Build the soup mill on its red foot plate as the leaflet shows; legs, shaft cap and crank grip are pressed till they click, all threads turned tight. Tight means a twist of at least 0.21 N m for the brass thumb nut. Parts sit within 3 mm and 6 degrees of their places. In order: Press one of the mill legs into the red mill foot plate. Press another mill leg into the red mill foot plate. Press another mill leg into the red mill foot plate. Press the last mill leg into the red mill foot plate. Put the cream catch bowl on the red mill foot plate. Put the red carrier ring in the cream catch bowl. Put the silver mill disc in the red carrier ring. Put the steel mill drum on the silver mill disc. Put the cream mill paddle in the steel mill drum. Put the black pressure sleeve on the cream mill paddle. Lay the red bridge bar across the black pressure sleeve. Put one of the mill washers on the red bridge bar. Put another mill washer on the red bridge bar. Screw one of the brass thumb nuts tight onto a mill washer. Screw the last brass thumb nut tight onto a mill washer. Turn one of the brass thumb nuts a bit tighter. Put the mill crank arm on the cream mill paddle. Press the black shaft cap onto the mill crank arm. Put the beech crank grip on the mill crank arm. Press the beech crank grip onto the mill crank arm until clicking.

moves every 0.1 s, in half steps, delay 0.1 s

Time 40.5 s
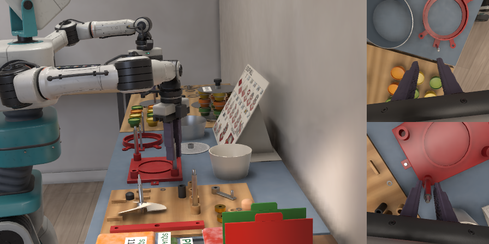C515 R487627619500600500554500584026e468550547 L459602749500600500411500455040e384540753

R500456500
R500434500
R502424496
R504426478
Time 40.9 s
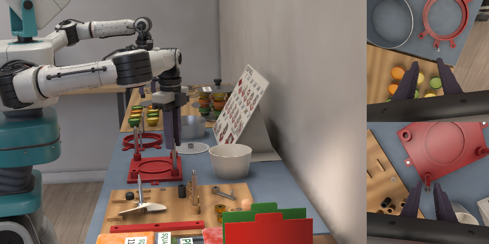C515 R487614619500600500554500584026e467544546 L459602749500600500411500455040e384540753

R508438453499500502503
R516466423
R520496401500500500500
R521508390
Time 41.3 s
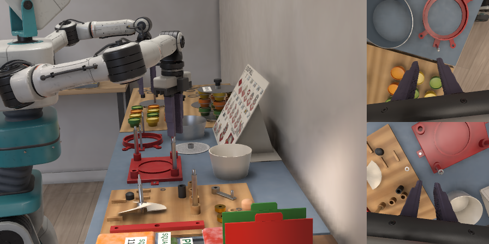C515 R490606603500600500554500584029e463542533 L459602749500600500411500455040e384540753

R522508388e459510421
R521506390e454508426
R521506390500500500503e456514436
R523508391e455514442
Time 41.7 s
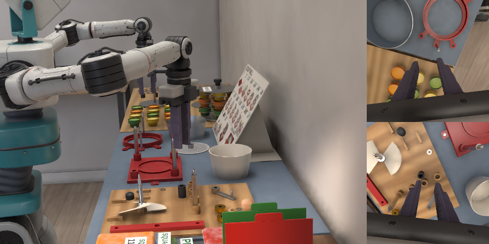C515 R494607581500600501554499584032e455544519 L459602749500600500411500455040e384540753

R522508393
R519506407
R516504423
R512502444
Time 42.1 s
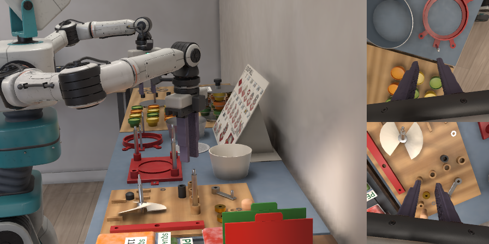C515 R499609559500600501554499584032e446548508 L459602749500600500411500455040e384540753

R508502462
R504502479
hold
hold
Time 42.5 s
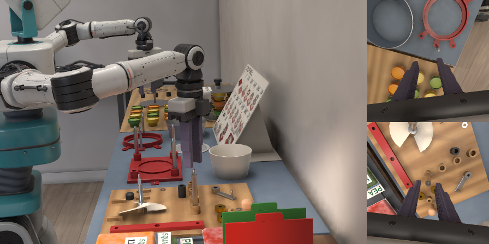C515 R501609552500600501554499584032e442549504 L459602749500600500411500455040e384540753

hold
hold
R502516501
R504534502
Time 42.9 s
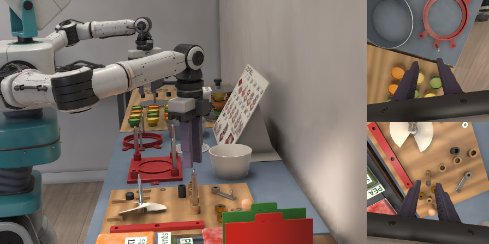C515 R501609552500600501554499584032e442549505 L459602749500600500411500455040e384540753

R504550502
R502558501
R500556500
R500548500
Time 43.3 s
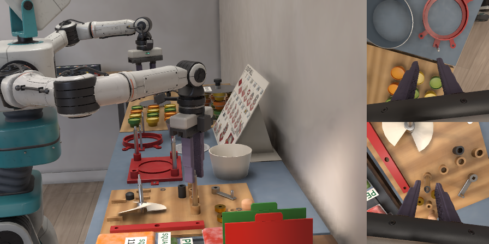C515 R501621552500600500554500584032e443552505 L459602749500600500411500455040e384540753

R500536500
R500526500
R500514500
R500504500e500494500
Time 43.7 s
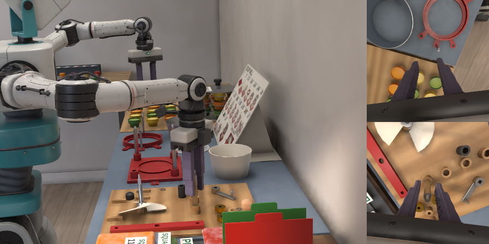C515 R501628552500600500554500584032e443554505 L459602749500600500411500455040e384540753

hold
R500500500500500500468
hold
hold
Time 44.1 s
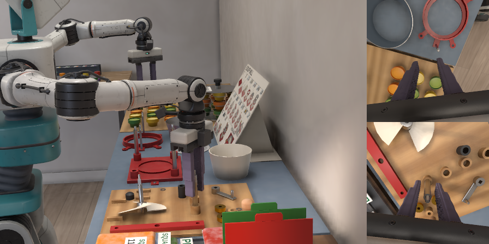C515 R501628552500600500554500584032e443554505 L459603749500600500411500455040e384540753

hold
hold
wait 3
R500482500
R499462502
